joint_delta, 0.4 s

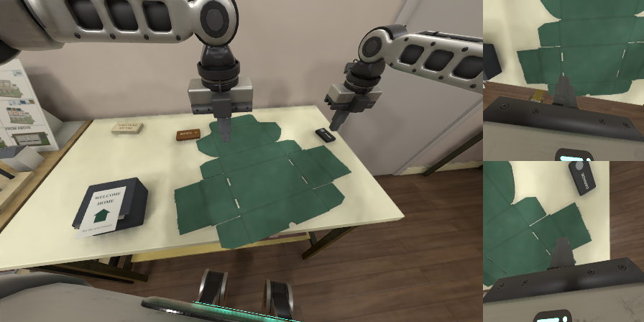R joints 98 34 -98 71 97 -86 24, 555 -214 138, 3 2 -100, 23 -97 -1, 0. L joints 111 31 -99 106 107 -87 86, 400 87 195, 0 0 -100, 22 -97 0, 0. Torso joints 347. Base. Head 8 49. Camera 117 11 437, 65 9 -75, 14 -99 0

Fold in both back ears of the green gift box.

R442400505370476559376500 L441633434566405554520500 B500500500
